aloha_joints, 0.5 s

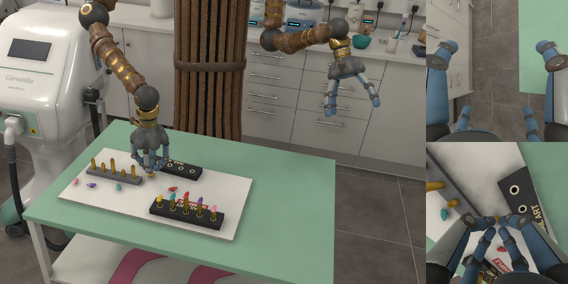R joints 53 49 -104 76 51 -71 -45, 643 -283 849, -1 1 -100, 17 99 1, 15, tips 0 -17 179, 17 0 179, 0 17 179, -17 0 179. L joints 18 -1 2 120 1 -84 87, 625 439 1079, 54 19 -82, 31 -95 -2, 195, tips 0 110 179, 110 0 179, 0 -110 179, -110 0 179. Torso joints 618. Base. Camera 1797 -212 1721, -83 11 -55, 10 99 4
[0.321, -0.020, 0.035, 2.096, 0.009, -1.462, 1.527, 1.00, 0.000, 0.110, 0.179, 0.110, 0.000, 0.179, 0.000, -0.110, 0.179, -0.110, 0.000, 0.179, 0.921, 0.854, -1.810, 1.333, 0.895, -1.236, -0.784, 0.08, 0.000, -0.017, 0.179, 0.017, 0.000, 0.179, 0.000, 0.017, 0.179, -0.017, 0.000, 0.179, 0.618, 0.000, 0.000, 0.000]

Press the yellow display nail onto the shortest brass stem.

[0.321, -0.020, 0.035, 2.098, 0.010, -1.464, 1.526, 1.00, 0.000, 0.110, 0.179, 0.110, 0.000, 0.179, 0.000, -0.110, 0.179, -0.110, 0.000, 0.179, 0.909, 0.828, -1.811, 1.281, 0.876, -1.193, -0.780, 0.08, 0.000, -0.017, 0.179, 0.018, 0.000, 0.179, 0.000, 0.018, 0.179, -0.017, 0.000, 0.179, 0.618, 0.000, 0.000, 0.000]
